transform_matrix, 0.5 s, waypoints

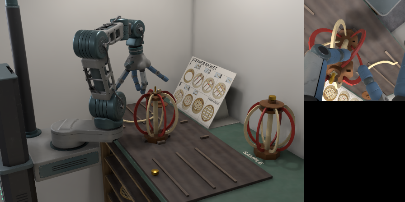R 388 4 264, 9 0 -100, 9 100 0, 26, tips 0 -23 158, 124 0 138, 0 22 157, -124 0 138. Base. Camera -287 -1317 753, 45 82 -35, 87 -49 -2
matrix: -0.992 0.091 0.088 0.388 0.091 0.996 -0.004 0.004 -0.088 0.004 -0.996 0.264; gripper: 0.026; thumb: 0.000 -0.023 0.158; index: 0.124 0.000 0.138; middle: 0.000 0.022 0.157; ring: -0.124 0.000 0.138
base: 0.000 0.000 0.000

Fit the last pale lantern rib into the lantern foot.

matrix: -0.996 0.071 0.045 0.416 0.071 0.997 0.000 0.048 -0.045 0.003 -0.999 0.278; thumb: 0.000 -0.023 0.157
